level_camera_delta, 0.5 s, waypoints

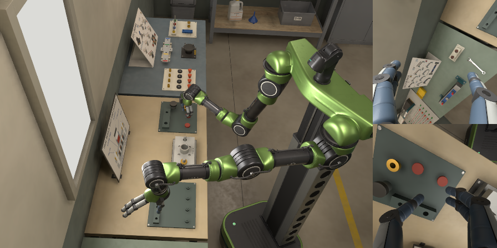R 56 1595 1591, 0 100 -1, 50 -1 -87, 42, tips 0 -30 146, 12 29 147, -12 29 147. L -119 1209 671, -47 87 -14, 81 49 32, 126, tips 0 75 145, 12 -74 147, -12 -74 147. Base. Camera 2561, 3 73 68, 100 -4 0

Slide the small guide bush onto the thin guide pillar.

R503545627501503500500t500500500i500500500m500499500 L500500500500500500500 B500500500
